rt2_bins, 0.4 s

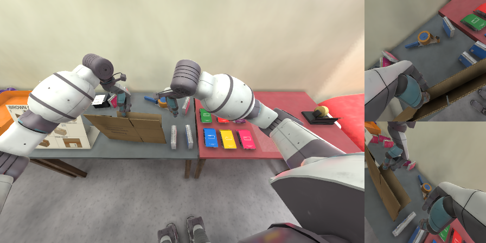R 536 -81 324, -8 -1 -100, 99 11 -8, 25, tips 21 35 153, 29 82 154, 6 80 154. L 640 175 267, -52 17 -84, -79 28 55, 0, tips 22 -50 152, 30 -67 153, 6 -70 153. Base. Head -14 52. Camera 120 -19 768, 60 -15 -78, -25 -97 0

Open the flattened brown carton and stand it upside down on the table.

0 166 148 131 128 128 126 205 128 123 129 128 131 129 128 129 130 136 124 143 128 128 134 254 128 128 128 128 128 128 128 128 128 128 128 128 128 128
